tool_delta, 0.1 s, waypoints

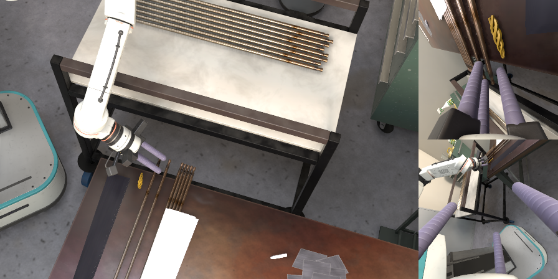R -674 1284 562, 86 43 27, 27 8 -96, 116. L -87 1466 674, 70 68 -21, -65 73 20, 32. Camera 2278, 4 89 46, 100 -4 0

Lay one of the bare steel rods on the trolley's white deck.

R500500500500500500500 L499500507499500499500
